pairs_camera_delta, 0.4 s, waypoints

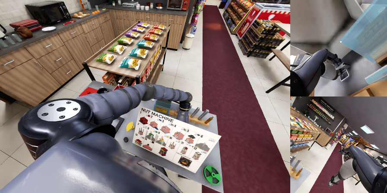R 540 127 230, 11 6 99, 15 -99 4, 96, tips 15 -12 123, 21 106 124, 4 106 125, -13 107 122, -28 104 102. L 250 209 717, 19 66 72, 39 -73 56, 7, tips 16 -35 124, 24 -57 125, 6 -57 125, -10 -40 60, -21 -39 54. Base. Head 36 52. Camera 736, 0 -61 -79

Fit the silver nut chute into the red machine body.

R: position x=+0 y=+0 z=+0 rotation rx=-0.1 ry=+0.3 rz=-0.2 thumb thumb_x=+0 thumb_y=+0 thumb_z=+0 index index_x=+0 index_y=+0 index_z=+0 ring ring_x=+0 ring_y=+0 ring_z=+0 | L: position x=+0 y=-21 z=-27 rotation rx=-0.5 ry=+0.0 rz=+0.0 grip=-7 thumb thumb_x=+2 thumb_y=-20 thumb_z=-8 index index_x=-2 index_y=+9 index_z=-4 middle middle_x=+0 middle_y=+10 middle_z=-4 ring ring_x=+0 ring_y=-2 ring_z=-4 little little_x=+0 little_y=-2 little_z=-3 | base forward=+0 left=+0 turn_left=+0.0 | head pan=-0.4 tilt=+0.0
